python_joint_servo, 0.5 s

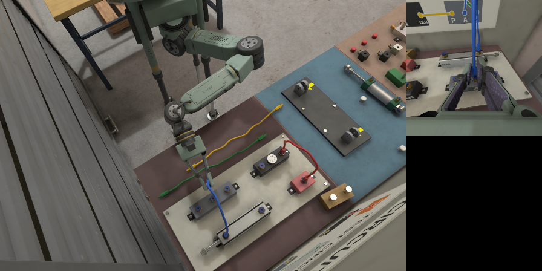R joints -42 105 83 113 141 79 -83, 878 -101 132, 92 10 -37, 9 -100 -2, 10. Torso joints 542. Base. Camera 1121 -121 960, -44 7 -90, 33 94 -9
arm.servo_j([-0.735, 1.833, 1.442, 1.968, 2.460, 1.378, -1.451])
arm.gripper.move(0.010)
torso.move(0.542)
base.move(0.000, 0.000, 0.000)

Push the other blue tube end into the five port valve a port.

arm.servo_j([-0.719, 1.789, 1.493, 1.934, 2.613, 1.322, -1.504])
arm.gripper.move(0.000)
